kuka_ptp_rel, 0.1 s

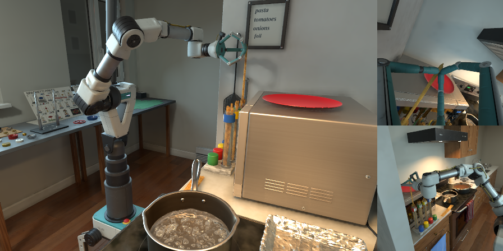R joints 147 4 -108 83 -130 83 2, 732 56 1408, 97 -23 3, -23 -97 2, 3, tips 0 -9 163, 3 5 167, -6 6 166. Torso joints 278. Base. Camera 949 -994 1384, -41 86 -29, 90 44 2

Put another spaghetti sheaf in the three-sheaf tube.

PTP_REL {A1 -0.39, A2 -0.14, A3 -0.52, A4 1.25, A5 -0.44, A6 0.56, A7 1.53}
GRIP(0.0)
